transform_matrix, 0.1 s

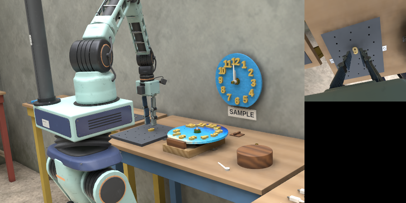R 456 280 61, -1 0 -100, 5 -100 0, 32. Base. Camera -623 -1126 535, 60 77 -21, 77 -63 -8
matrix: 0.999 0.051 -0.006 0.456 0.051 -0.999 -0.002 0.280 -0.006 0.002 -1.000 0.061; gripper: 0.032
base: 0.000 0.000 0.000

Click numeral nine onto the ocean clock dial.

matrix: 0.999 0.051 -0.006 0.457 0.051 -0.999 -0.002 0.279 -0.006 0.001 -1.000 0.053
